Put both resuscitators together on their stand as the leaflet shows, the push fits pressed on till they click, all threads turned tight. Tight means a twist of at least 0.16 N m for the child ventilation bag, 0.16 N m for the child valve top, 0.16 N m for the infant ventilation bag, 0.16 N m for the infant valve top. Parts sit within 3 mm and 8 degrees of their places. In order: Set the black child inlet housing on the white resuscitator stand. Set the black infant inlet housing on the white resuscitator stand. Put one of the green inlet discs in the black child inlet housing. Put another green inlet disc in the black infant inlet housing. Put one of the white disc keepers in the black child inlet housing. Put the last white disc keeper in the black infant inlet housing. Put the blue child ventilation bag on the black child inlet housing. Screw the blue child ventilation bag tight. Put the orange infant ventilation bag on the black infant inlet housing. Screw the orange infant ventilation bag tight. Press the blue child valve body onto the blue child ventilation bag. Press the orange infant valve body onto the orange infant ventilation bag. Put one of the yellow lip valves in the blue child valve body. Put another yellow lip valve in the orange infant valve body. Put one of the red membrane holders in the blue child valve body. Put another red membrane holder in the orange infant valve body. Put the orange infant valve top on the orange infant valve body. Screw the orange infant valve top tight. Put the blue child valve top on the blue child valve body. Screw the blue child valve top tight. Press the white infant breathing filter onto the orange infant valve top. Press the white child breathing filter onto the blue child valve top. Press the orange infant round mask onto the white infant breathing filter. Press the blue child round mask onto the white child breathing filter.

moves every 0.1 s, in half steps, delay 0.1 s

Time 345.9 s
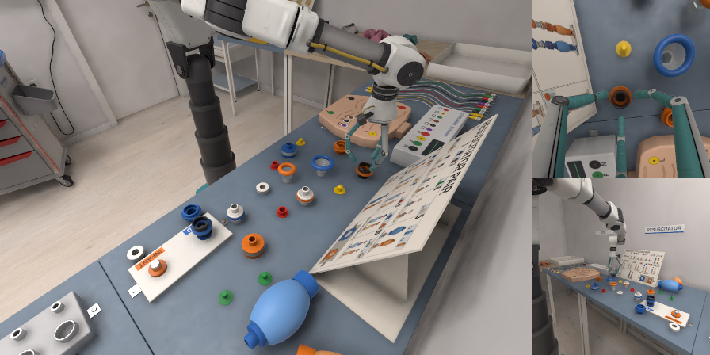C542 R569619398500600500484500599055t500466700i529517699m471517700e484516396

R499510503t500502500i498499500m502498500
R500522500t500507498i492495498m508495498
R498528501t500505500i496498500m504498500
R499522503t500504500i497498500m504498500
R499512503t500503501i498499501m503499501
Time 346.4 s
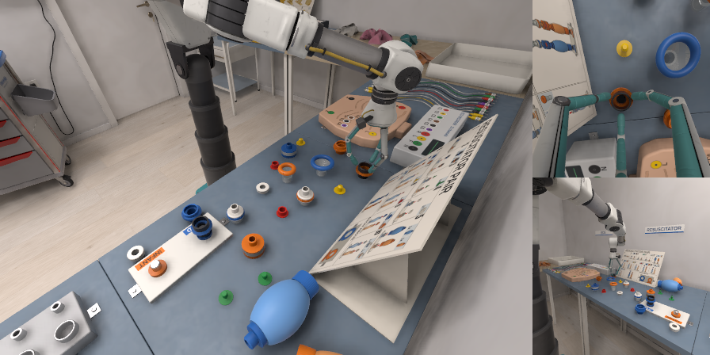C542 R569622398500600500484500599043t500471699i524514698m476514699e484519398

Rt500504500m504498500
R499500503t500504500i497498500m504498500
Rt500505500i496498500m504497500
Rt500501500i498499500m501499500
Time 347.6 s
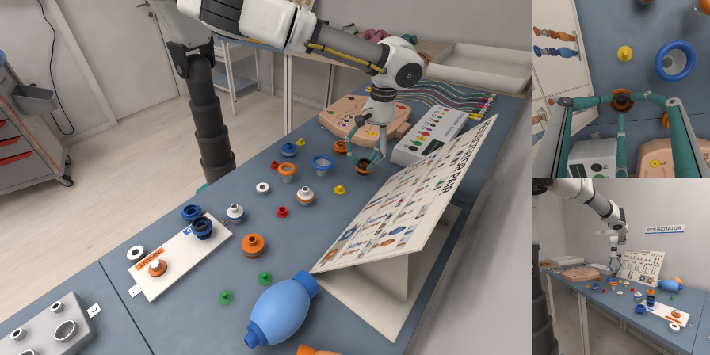C542 R566617395500600499484501599034t500477699i521512699m480512699e482516394

R414458418e424456403
R404468412e413462406
R402476411e411468416
R400482412e408474424
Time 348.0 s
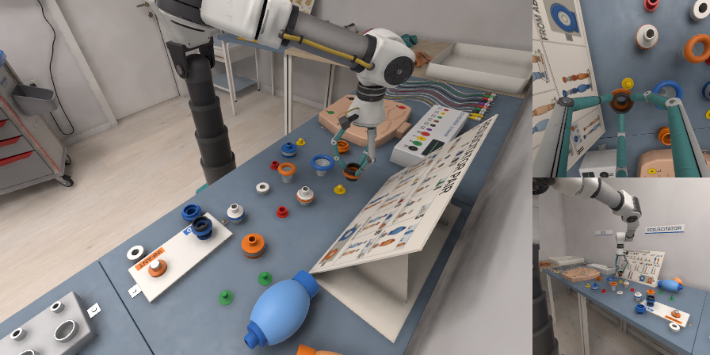C542 R552611381501600499484501599034t500477699i521512699m480512699e470507377

R398486413
R395490414
R395490416
R393490420
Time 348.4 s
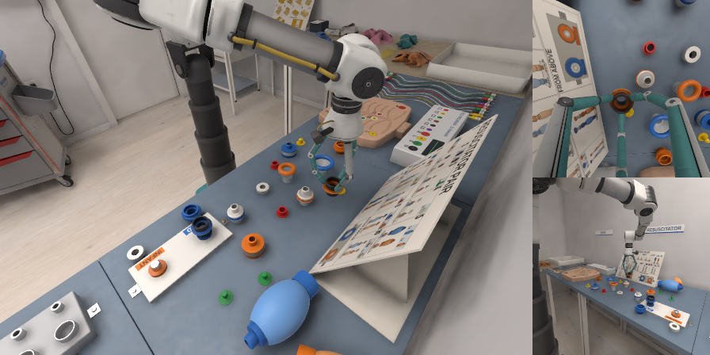C542 R535609365501600500484501599034t500477699i521512699m480512699e454503363

R390492423
R387492427
R384494430
R382494435
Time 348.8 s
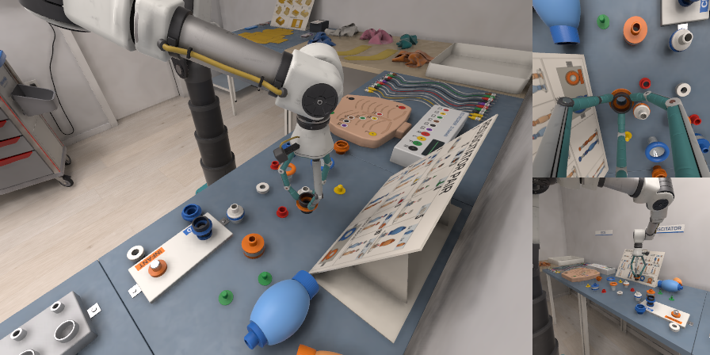C542 R516608352501600500484500599034t500477699i521512699m480512699e436501355

R378496441501500502500
R376496445e391488482
R374496450
R372496456
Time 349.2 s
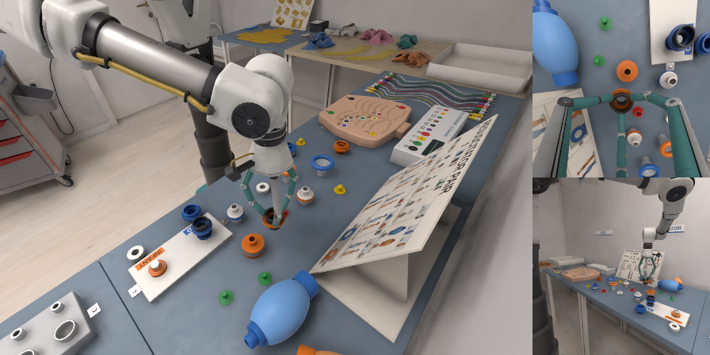C542 R496608341500600500484500599034t500477699i521512699m480512699e417499350

R372498460
R369498464
R368500466
R367500469
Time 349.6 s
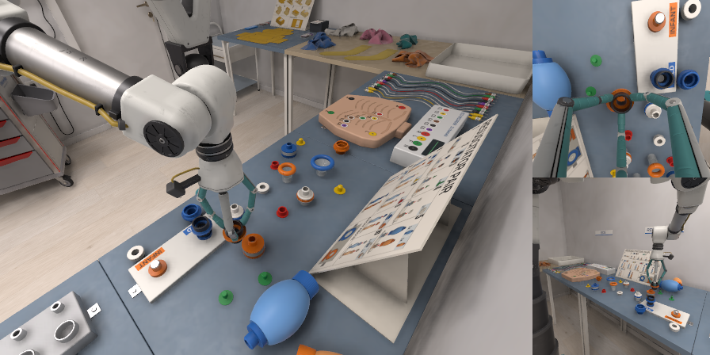C542 R474608333500600500484500599034t500477699i521512699m480512699e397497349

R368500472
R367502475
R368504477
R373506477
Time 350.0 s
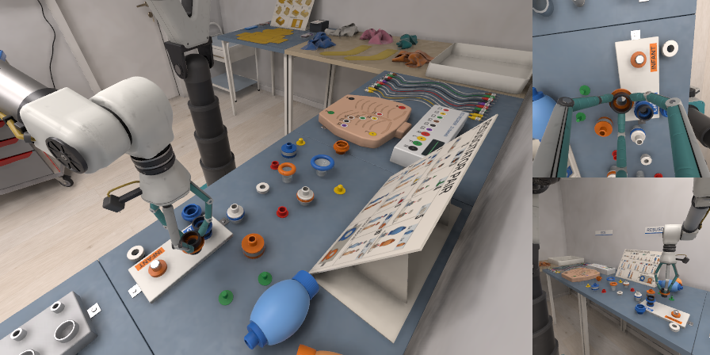C542 R451609327500600500484500599034t500477699i521512699m480512699e377497353

R384510483
R413518487
R444524493
R474518496
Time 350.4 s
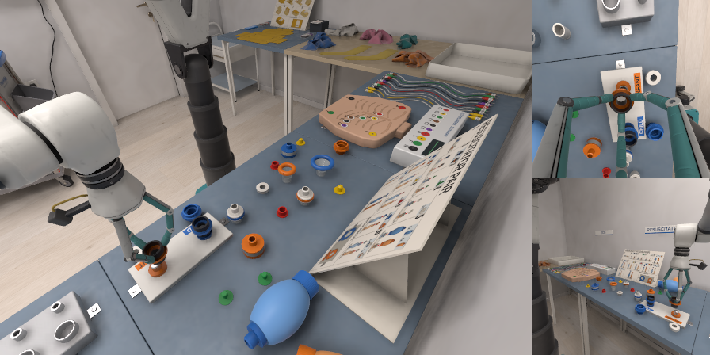C542 R433611324500600500484500599034t500477699i521512699m480512699e362498359

R489510501
hold
hold
hold
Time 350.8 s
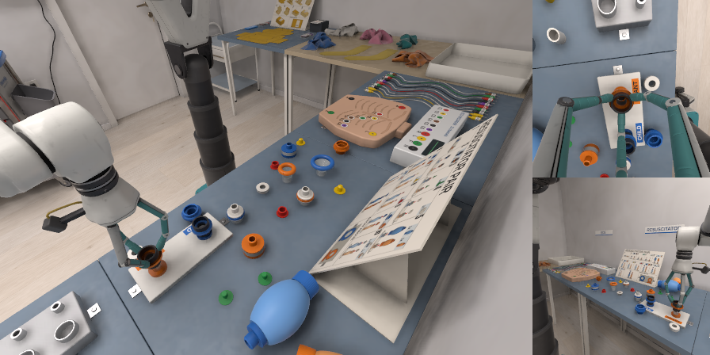C542 R431614323500600500484500599034t500477699i521512699m480512699e361498359

hold
R502498504
R503498503
R503502503
R503506503
R502510504
R500510504
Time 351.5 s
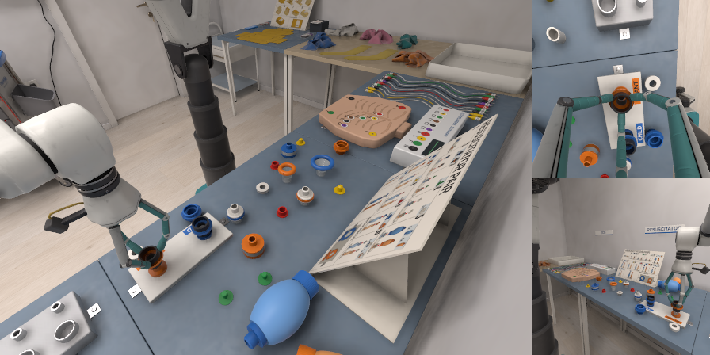C542 R431614323500600500484500599034t500477699i521512699m480512699e361498359

R499512503
R499512503
R500512504499500498500e508496494
R500512504e507498497
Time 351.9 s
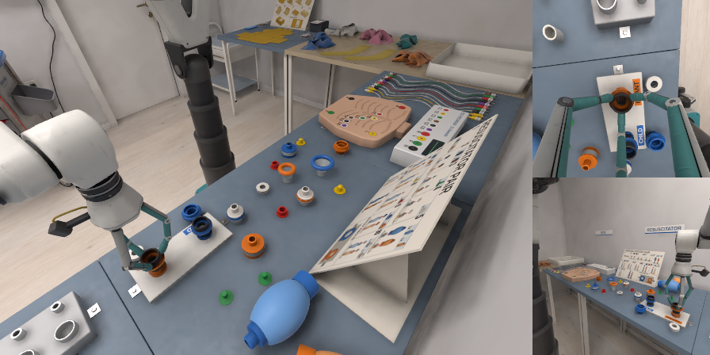C542 R431617323500600500484500599034t500477699i521512699m480512699e362499359

R501510502
R499510503
R500514504
R500518504
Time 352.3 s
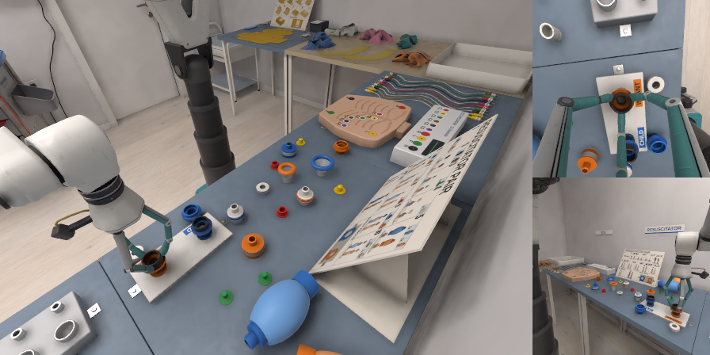C542 R431619323501600500484500599034t500477699i521512699m481512699e363498358

R500522504
R499526503
R500500500500500500500
R501498502
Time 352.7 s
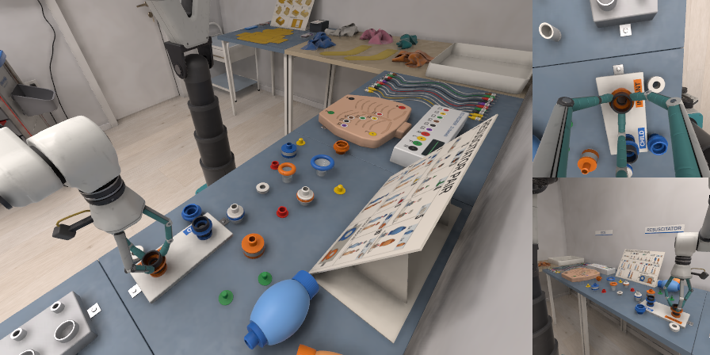C542 R431619323501600499484501599034t500477698i522512698m482512698e364499358

hold
hold
hold
hold
